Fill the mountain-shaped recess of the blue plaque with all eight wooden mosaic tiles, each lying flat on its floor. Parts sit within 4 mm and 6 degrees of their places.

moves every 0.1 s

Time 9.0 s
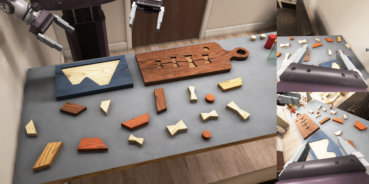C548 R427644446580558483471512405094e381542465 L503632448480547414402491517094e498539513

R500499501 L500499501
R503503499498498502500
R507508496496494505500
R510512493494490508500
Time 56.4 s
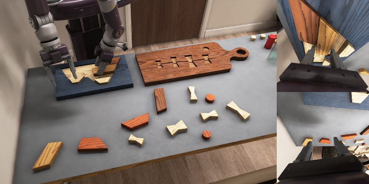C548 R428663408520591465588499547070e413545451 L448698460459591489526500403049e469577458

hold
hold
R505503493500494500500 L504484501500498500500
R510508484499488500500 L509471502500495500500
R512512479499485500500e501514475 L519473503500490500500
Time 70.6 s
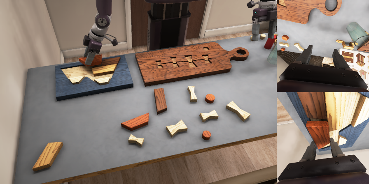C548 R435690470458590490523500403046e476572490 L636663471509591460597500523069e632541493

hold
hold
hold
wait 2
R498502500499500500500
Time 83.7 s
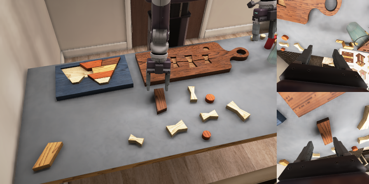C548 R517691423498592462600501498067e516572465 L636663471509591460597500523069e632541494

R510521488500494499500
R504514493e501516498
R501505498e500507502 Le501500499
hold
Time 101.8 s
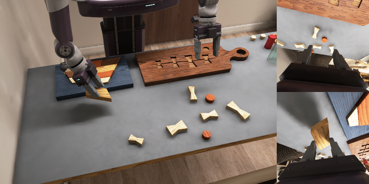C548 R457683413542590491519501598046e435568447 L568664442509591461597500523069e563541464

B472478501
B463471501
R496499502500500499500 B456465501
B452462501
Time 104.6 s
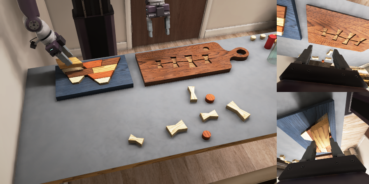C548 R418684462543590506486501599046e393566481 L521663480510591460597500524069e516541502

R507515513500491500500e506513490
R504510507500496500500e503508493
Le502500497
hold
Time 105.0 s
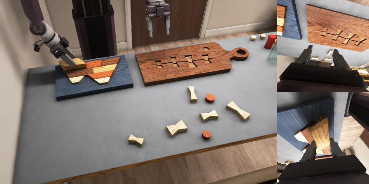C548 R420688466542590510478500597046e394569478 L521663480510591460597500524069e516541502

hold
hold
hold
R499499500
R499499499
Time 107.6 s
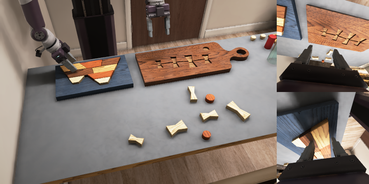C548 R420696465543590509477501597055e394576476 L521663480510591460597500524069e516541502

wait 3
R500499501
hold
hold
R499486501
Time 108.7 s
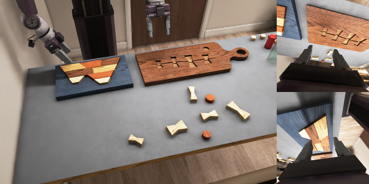C548 R416679465543590508477502597070e392563480 L521663480510591460597500524069e516541502

R483462497501499500500
R484466497
R487472499
R493484500
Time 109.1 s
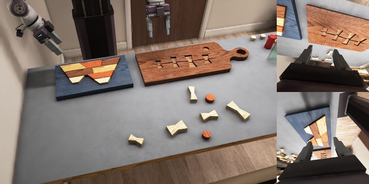C548 R410667463543590509477502597070e388551484 L521663480510591460597500524069e516541501

R497494501
hold
hold
hold
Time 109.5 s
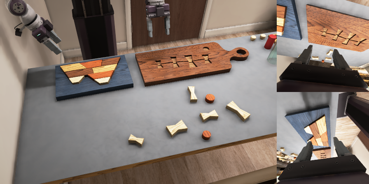C548 R409666463543590510476501597070e387550484 L521663480510591460597500524069e516541501

hold
hold
hold
hold
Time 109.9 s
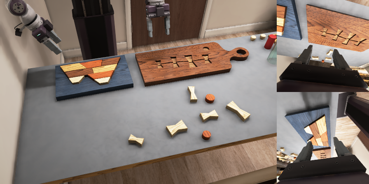C548 R409665463543590510476501597070e387550484 L521663480510591460597500524069e516541501

hold
hold
hold
hold
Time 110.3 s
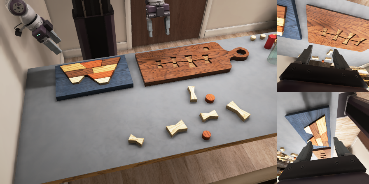C548 R409665463543590510476501597070e387550484 L521663480510591460597500524069e516541501

done
